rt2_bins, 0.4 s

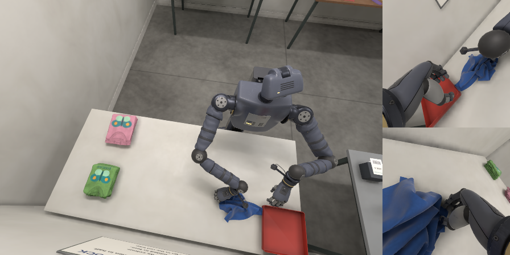R 545 -104 15, -1 2 -100, 49 -87 -3, 22, tips 15 29 124, 21 66 125, 4 66 125, -12 64 122, -28 67 110. L 503 140 223, 8 -3 -100, -94 33 -9, 41, tips 14 -19 124, 21 -75 125, 4 -75 125, -13 -75 121, -27 -78 110. Base. Camera 645 -305 1298, -41 -6 -91, -16 99 1

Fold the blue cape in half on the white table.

0 127 130 128 128 128 128 250 129 138 125 128 122 127 128 124 127 128 127 128 128 127 128 128 128 128 128 128 128 147 128 128 128 128 128 128 128 128 128 128 128 128 128 128 128 128 128 128
